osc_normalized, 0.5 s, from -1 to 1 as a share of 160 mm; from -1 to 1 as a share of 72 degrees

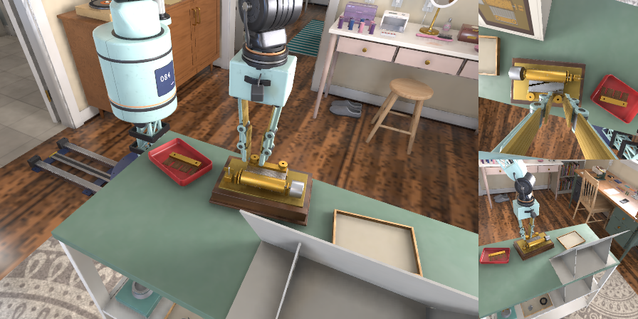R 687 -407 100, 0 0 -100, -100 -9 0, 29. Base. Camera 872 -965 576, -29 71 -65, 91 41 4

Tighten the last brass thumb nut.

[0.000, 0.000, 0.000, 0.000, 0.001, 0.526, 0.81, 0.000, 0.000, 0.000]
